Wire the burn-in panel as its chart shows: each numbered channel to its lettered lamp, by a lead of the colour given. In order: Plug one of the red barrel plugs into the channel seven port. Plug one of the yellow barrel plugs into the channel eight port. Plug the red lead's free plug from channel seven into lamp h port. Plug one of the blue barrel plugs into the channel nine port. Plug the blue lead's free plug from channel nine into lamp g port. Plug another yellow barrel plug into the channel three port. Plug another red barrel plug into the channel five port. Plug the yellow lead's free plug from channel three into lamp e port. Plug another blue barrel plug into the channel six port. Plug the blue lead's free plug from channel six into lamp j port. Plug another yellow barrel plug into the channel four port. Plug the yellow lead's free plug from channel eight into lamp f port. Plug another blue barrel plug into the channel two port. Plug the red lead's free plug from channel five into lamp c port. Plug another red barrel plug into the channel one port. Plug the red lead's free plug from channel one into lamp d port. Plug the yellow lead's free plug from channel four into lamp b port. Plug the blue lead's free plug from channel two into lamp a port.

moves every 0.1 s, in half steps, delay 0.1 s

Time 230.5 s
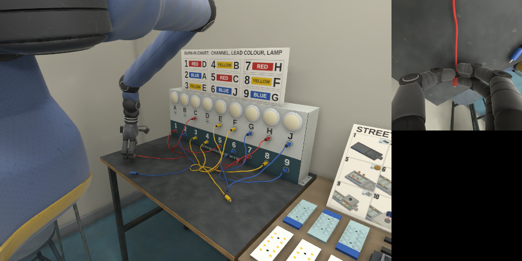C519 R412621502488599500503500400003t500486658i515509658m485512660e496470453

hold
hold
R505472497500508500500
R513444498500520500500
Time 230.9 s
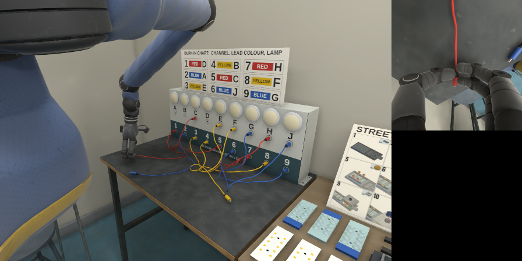C519 R413619502488599500501500400002t500485658i515509659m485512660e497468452

R523414498500534500500t500506497i500498499m500494498
R527396497500548500500e552448471
R531388498500558500500t500508496i500497498m500493497e555448467
R531388498500564502500t500509495i500496498m500491496e553450465
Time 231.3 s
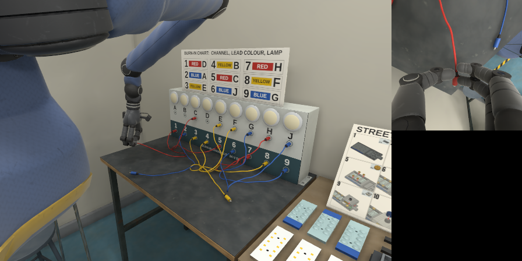C519 R419599502488599505468501405002t500486659i515508659m485512660e509457446

R541396497500570502500t500510494i500495497
R553408498498574500500t500511493i500494497m500489495
R572430497498576500500t500512493i500493497m500488495
R586450498500576500500m500488494e561484458
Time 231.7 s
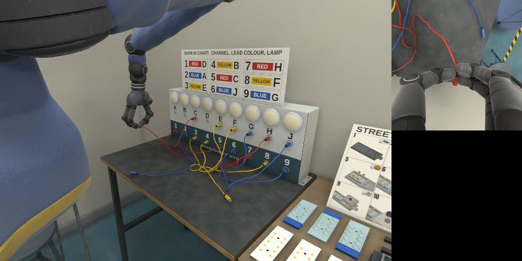C519 R431579501491599511424500435000t500486659i515507658m485512660e522450437

R598476498500576500500
R600496496500576498500t500513492i500494497m500487494
R602510499500576498500
R601516503500574498500e548524470
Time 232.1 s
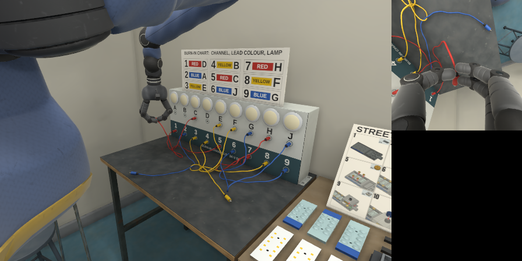C519 R456578501499599515400500494000t500487659i515506659m485512661e535451428

R602518509500574498500e539524475
R601520517500572498500e532526480
R597526534500568498500e520532491
R592528552502564498500e505536505
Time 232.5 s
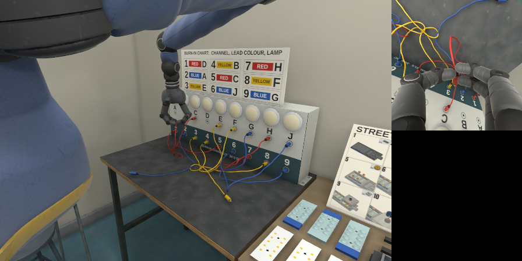C519 R478583507506599513411500545000t500487659i515506659m485512661e543456424

R587524567503556496500e493536515
R580516574501546496500e481532523
R563508567500526498500e482522519
R545500551502510498500
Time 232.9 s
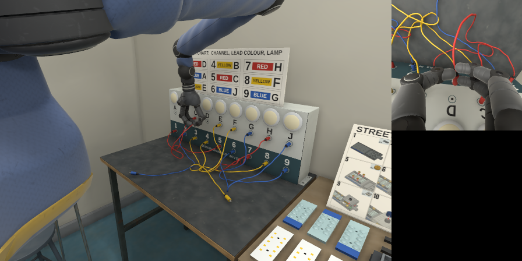C519 R495587522510599510427501568000t500487659i515506659m485512661e541462427

R527496529
R512496514
Rt500511493i500495497
Rt500508495i500498498m500490496
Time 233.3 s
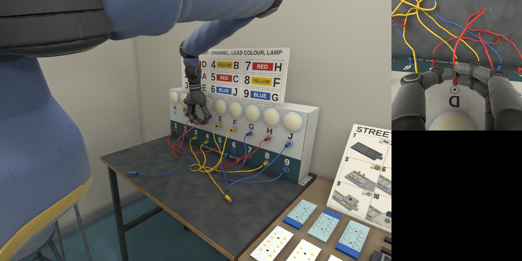C519 R498587525511599511427500569000t500487659i515506659m485512661e540463427

Rt500506496i500499499m500492497
hold
Rt500507496
R502496502503498494500
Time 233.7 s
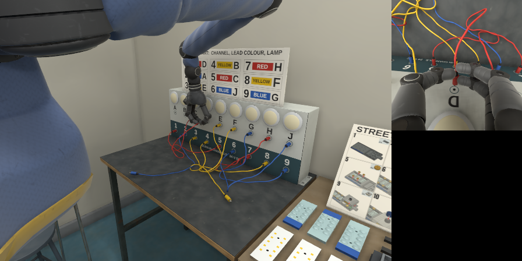C519 R498587525511599511427500568001t500486660i515507659m485512661e540463427

R509498508508498491500
R508500510508498491500
R510502510505498495500
R508500510
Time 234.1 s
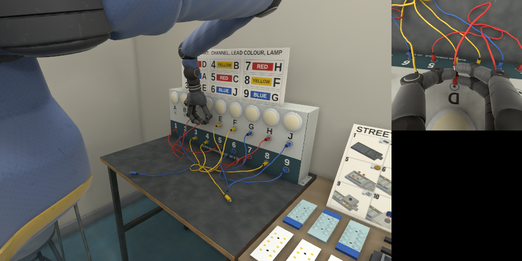C519 R500588527516598516426501567001t500486660i515507659m485512661e539462428

R511498508
R510496510
R512496512t500508495i500496498m500491496
R510496512t500509494m500490495
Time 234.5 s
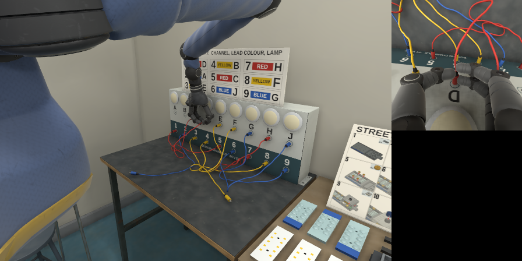C519 R502588529516598516426501567001t500486660i515507659m485512661e539463428

R508498510t500511493i500495497m500489494
R504498503t500512493i500494497m500488494
R498496498t500513492m500487494
R497496495i500493496m500487493
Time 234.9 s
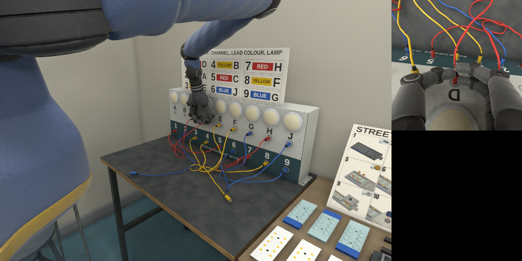C519 R502588530516597516426501567000t500486660i515506659m485512661e539463428

Rt500513491
R496496497t500512492i500495497m500488494
Rt500508495i500498499m500491496
Rt500507495
Ri500498499
R496496497
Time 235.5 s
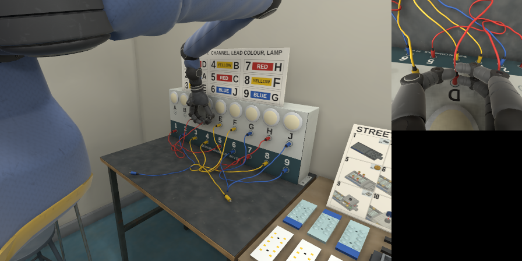C519 R502588529516597516426501567000t500486660i515506659m485512661e539463428

hold
R494494497t500508495
Rt500509495i500496498m500490496
Rt500510494m500489495
Rt500512493i500494497m500488494
R496496497502500498500t500515490i500492495m500486492
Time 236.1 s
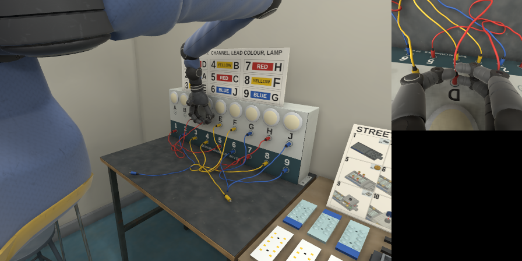C519 R502588529516597516426501567000t500486660i515506659m485512662e539463428

R498498500507498493500t500518487i500489493m500483490
R500500502510498488500e495498503
R503500505t500517489i500491495m500484491
R506498509t500518487i500491494m500483490
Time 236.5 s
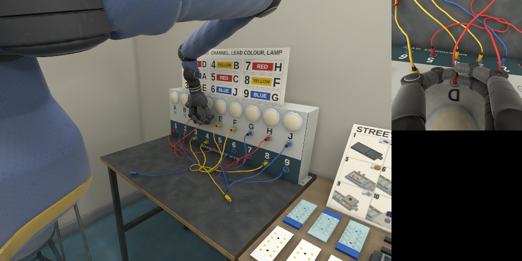C519 R502588530521596521425502567000t500487660i515505659m485512661e539462428

R508496510i500490494m500482490
hold
R503496505
R500496502
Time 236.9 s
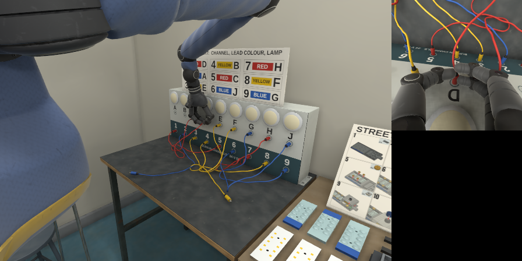C519 R502589530521595521425502567000t500487660i515504658m485512661e539462428

R498496500
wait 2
Ri500491494m500483490
Rt500512491i500497497m500489493
Rt500501496i500507500m500500497
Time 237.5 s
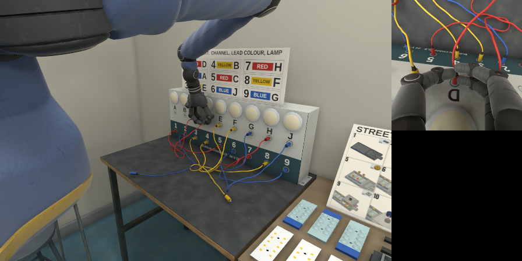C519 R502589530521595521425502567000t500487660i515505659m485512661e539462428

Rt500494498i500514501m500507498
Rt500492499i500514502m500508499
Rt500492501i500512502m500508500
Rt500497501i500504501m500503501
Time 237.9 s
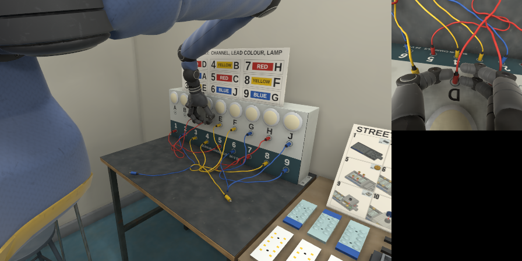C519 R503588530521595521426502567017t500480658i515519660m485519660e539462428

hold
R493496495t500497500i500503500m500504500
R475494479t500494500i500505500m500506500
R459488458500494500500i500505500e508490491
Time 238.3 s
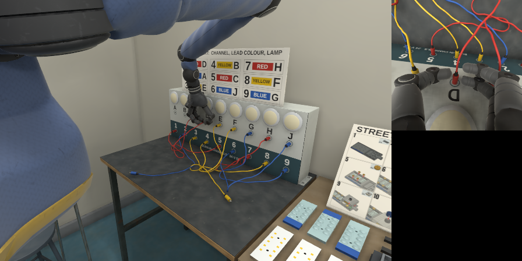C519 R501588528521596521425502567024t500476659i515523660m485523660e539462428

R444478439500476500500e520476477
R442474426500456500500e535476464
R454490418498436502500e555486447
R473508416495420503500e567496433
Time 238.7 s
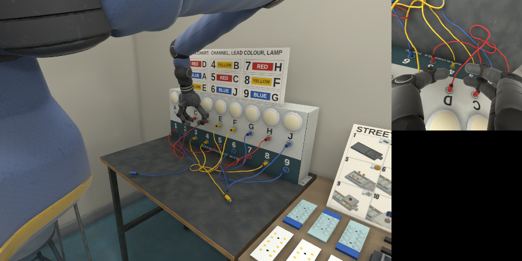C519 R490585514514595527409502541030t500473659i515525660m485526660e547456420

R491518419493414503500
R502522423493412503500
R515522430494412501500e562510428
R520520435496414501500e553504433
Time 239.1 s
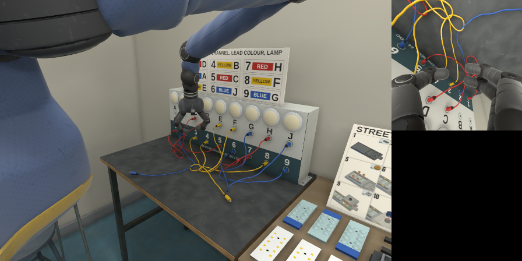C519 R490590497497597526402502478030t500473659i515526660m485526660e560457405

R523516441496414501500e544502441
R525516444496414499500e533502453
R525518442496412499500e520498467
R525518444496412499500e510492479
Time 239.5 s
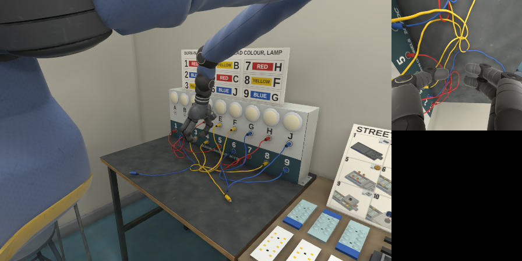C519 R495594485483597517435502424030t500473659i515526660m485526660e567455395

R525518444496412497500e504488489
R523516443496410497500e498486498
R524516446499410496500e491480506
R524516446499412496500e485482514
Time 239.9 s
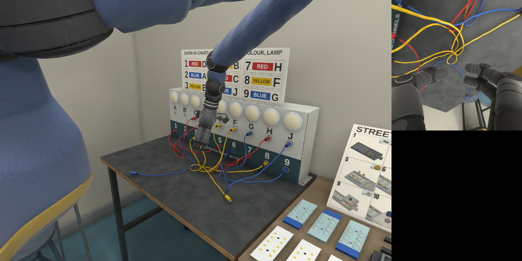C519 R502599471480598501505502400030t500473659i515526660m485526660e567451393

R522516445499412496500e499512506
R520516447499414496500e520550490
R523518443501414496500e528572481
R523520439501412496500e529576477
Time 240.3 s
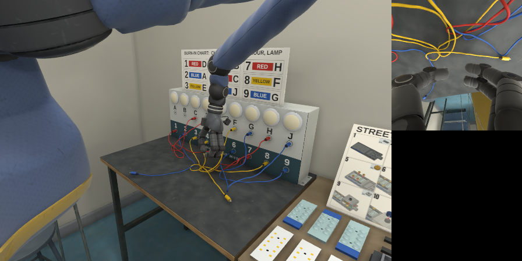C519 R506603460485598491558501419030t500473659i515526660m485526660e570458391

R524518437501412496500e530568471
R524518435503412496500e521546473
R525520433503412496500
R523522429503412496500e515514474
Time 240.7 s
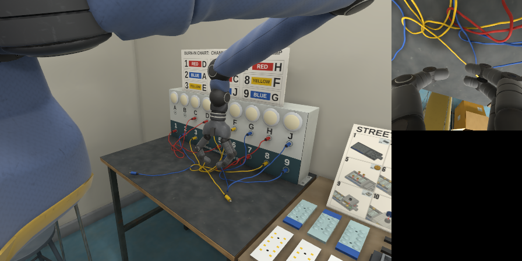C519 R513607446495599486596501471030t500473659i515526660m485526660e575467385

R528524426503414496500e526528456
R531528422502420498500
R527532434502434500500
R517536452502450500500
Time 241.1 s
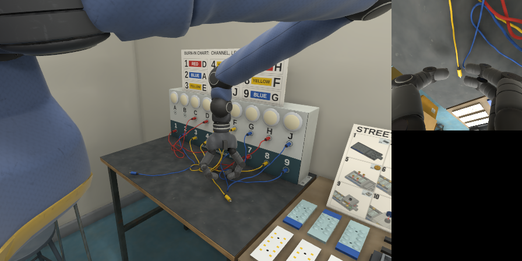C519 R520615430504599488594500533030t500473659i515526660m485526660e580472375

R507528473500472500500
R500516488e506522489
R499506496e506520489
Re503512492
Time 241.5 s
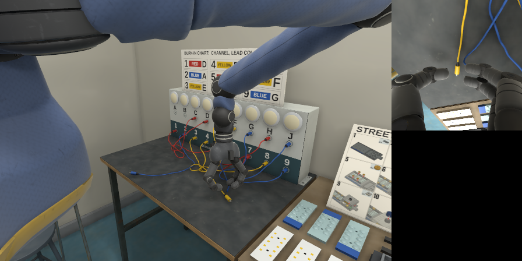C519 R521619427505599488591500541030t500473659i515525660m485526660e582476373

hold
hold
hold
hold
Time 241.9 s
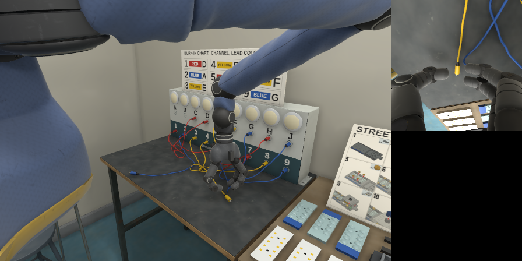C519 R521619427505599489591500541030t500473659i515525660m485526660e582476372

R498498500
R500498500
hold
R498498500
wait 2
R495522503502496498500t500507500i500495500m500495500
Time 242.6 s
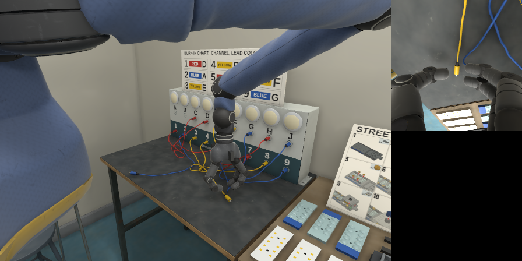C519 R521619428505599489591500541030t500473659i515525660m485526660e582476373

R493544507502494498500
R493544505i500495500m500495500
R496532501500498500500t500500499i500498499m500499499
R496524497t500502497i500494498m500497498
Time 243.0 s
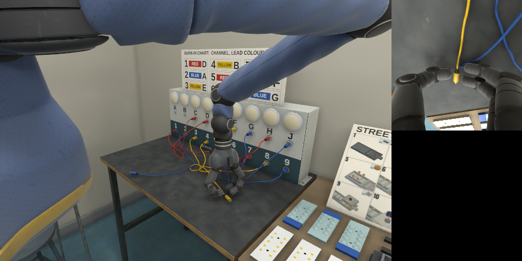C519 R521627429506599490590499543021t500479659i515525660m485521660e580480376

R495518495t500499499i500498500m500498499
R493512495t500504498i500494500m500495499
Rt500501501i500502502m500498501
Rt500503501m500497501
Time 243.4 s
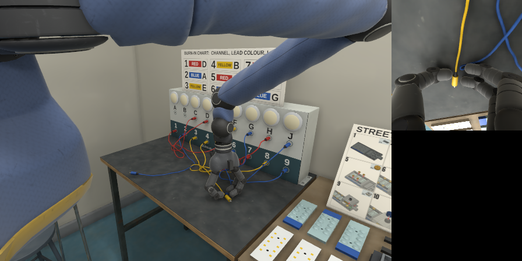C519 R521628429507599491590498543018t500481657i515525657m485518659e581481376

Rt500502502i500502503m500496501
Ri500503503
R494508497t500503500i500503503m500495500
Rt500503500m500495500
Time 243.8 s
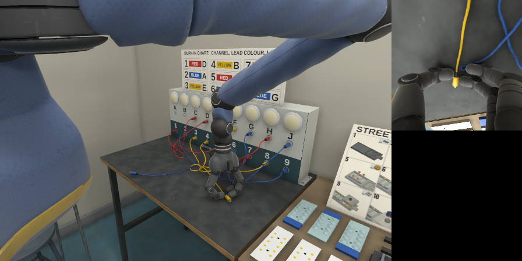C519 R521628429507599491590498543015t500483659i515527657m485514660e580481376

Ri500503504m500500501
Rt500500499i500501503m500498499
Rt500504497i500497502m500495497
Rt500508495i500493501m500491495
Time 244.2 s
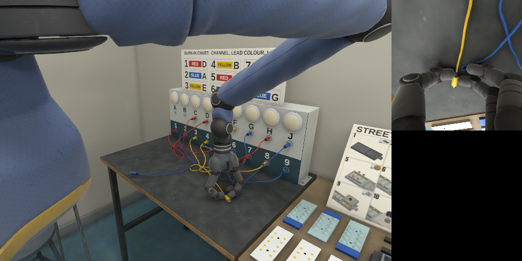C519 R521628429506599491590498543013t500484658i515528656m485513660e580481376

Rt500510494i500493501m500490495
R494500497
R494490497i500494501
R494480497t500509494i500494500
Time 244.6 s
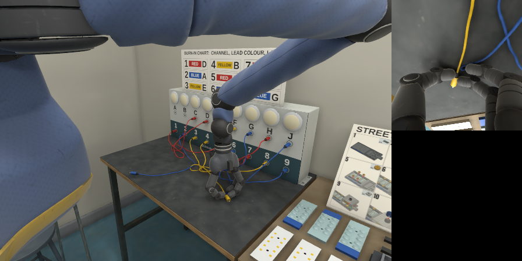C519 R521628429506599491590498543010t500486658i515526657m485512659e581481376

R494470497t500510494i500494499m500489496
R496466497
R498470498
R498480500t500511494i500498500m500488495
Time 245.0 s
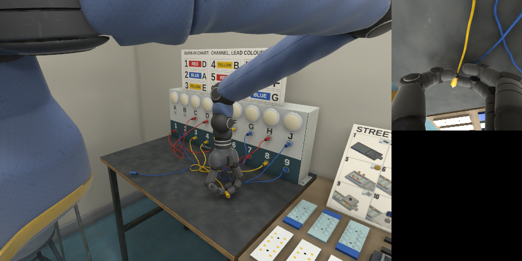C519 R521622429506599490590499543006t500487658i515519657m485512660e581478374

hold
hold
Rt500511493i500498500m500486494
R496494499
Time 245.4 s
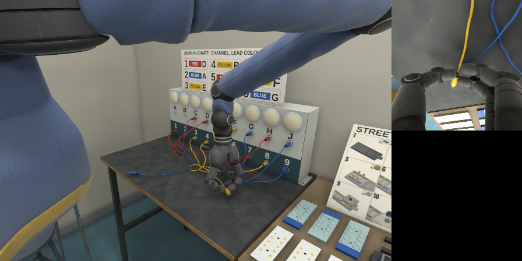C519 R521621429506599490590500543005t500487659i515518657m485512660e581478374

R491472506e497486504
R483448517e494472509
R469424535e485460526
R456408551e479450539
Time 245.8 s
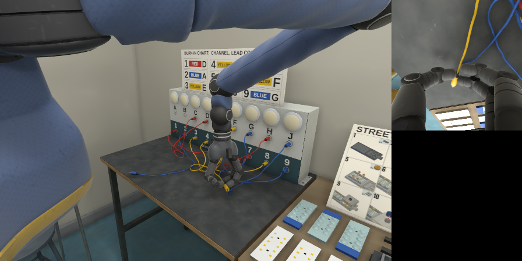C519 R517611433505599490590499543004t500487659i515516656m485512661e580472377

R448402560e470446549
R446402563
R448402563498508500500
R448402563498522500500e463446548
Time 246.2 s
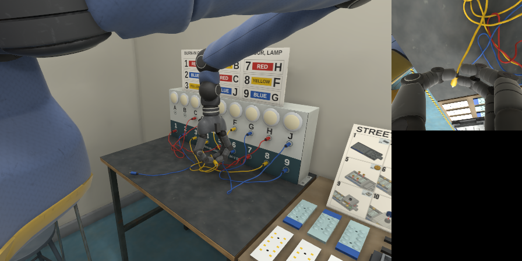C519 R506591446505599490591499541004t500487659i515516656m485512661e573460387

R448408562500544500500e457426543
R450416560500562500500e461436535
R450428562500574500500e468462533
R449442564500580502500e466462532
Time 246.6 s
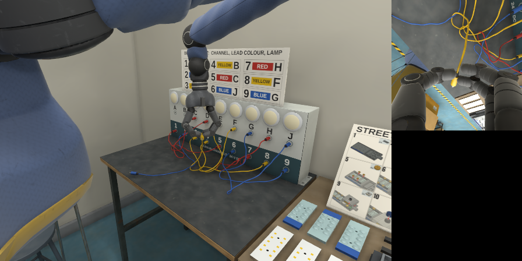C519 R497574458502599488600499507004t500487659i515516656m485512661e564447396

R448458570500584502500e465472536
R446474569500584500500e473500538
R447488567502586500500e481526537
R449498566502586500500e486534534
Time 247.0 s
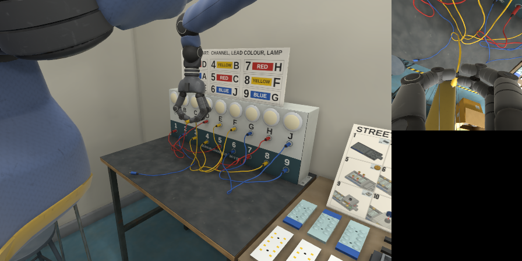C519 R485567473494599489585500448004t500487659i515516656m485512661e557444405

R451508564502586500500e486538534
R452512562502588500500e486544534
R452512562504588501500e484544534
R452516560504588499500e481544535
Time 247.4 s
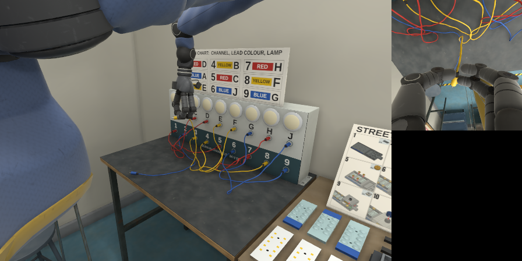C519 R475569487489599495535500406004t500487659i515516656m485512661e552452413

R452516560504588499500e477540536
R452514560502588498500
R450514560502588500500
R452514562504588499500
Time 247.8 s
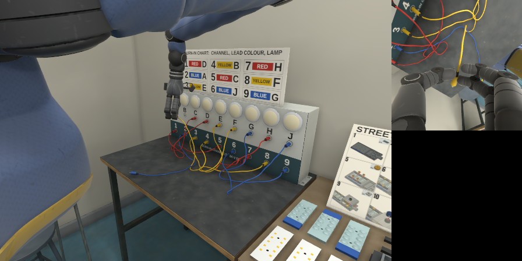C519 R465572501489599504471500404004t500487659i515516656m485512661e545460422

R452516562504588499500e450532550
R449516564502588498500e439522554
R451516566502588498500e427500556
R453518569502586498500e416496558
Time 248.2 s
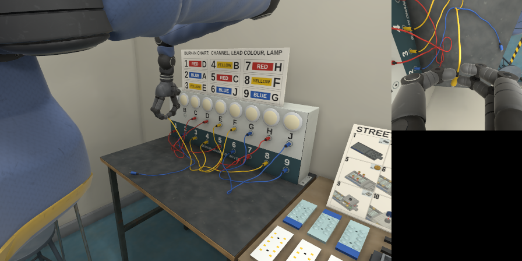C519 R455577515494599510418501443004t500487659i515516656m485512661e532463434

R461516576502584498500e410494557
R473518582502584498500e411512555
R500520586503584496500e414508547
R527524584503580496500e426518539
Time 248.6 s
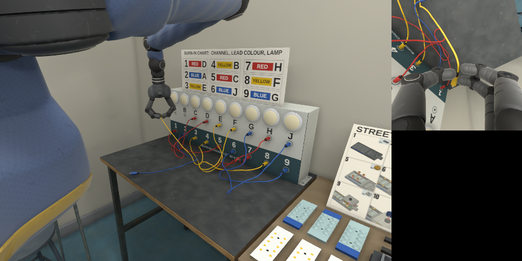C519 R448581532502599511400502502004t500487659i515516656m485512661e513464445

R554520583502572498500e444532530
R568522574502562498500e455542524
R564514561502540498500
R550506548502518498500
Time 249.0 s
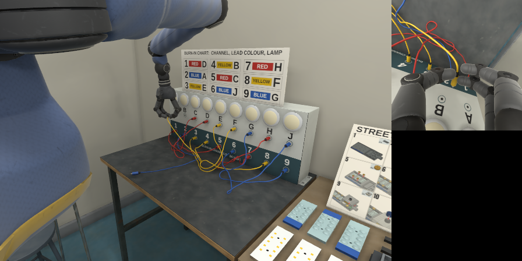C519 R460587550507599508414503550004t500487659i515516656m485512661e503470450

R531498530
R516496513
R504496503
hold
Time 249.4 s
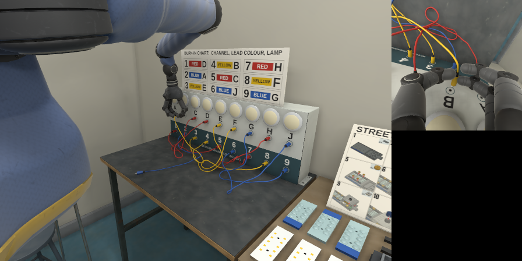C519 R466587556508599508416502554004t500487659i515516656m485512661e501471451

hold
R504496501503494496500
R509496504503488494500
R511496504503486494500
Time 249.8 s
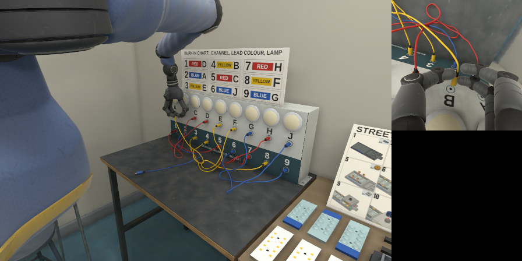C519 R468587556510599510413504549004t500487659i515516656m485512661e501471451

R510498502503488494500
R508498503503494496500
R505498505
R507500507
